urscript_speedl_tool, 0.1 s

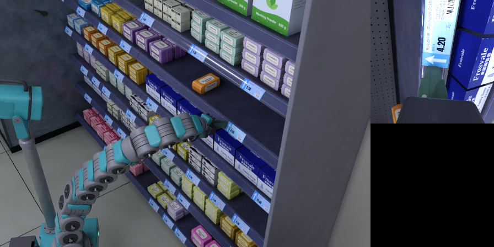R 141 1016 1275, 65 43 62, -36 90 -25, 0. Camera 2080, 0 62 78, 100 1 0

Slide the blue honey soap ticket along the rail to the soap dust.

speedl(in_tool([-0.040, 0.001, -0.057, 0.01, 0.03, -0.05]), a=5)
rq_move(255)
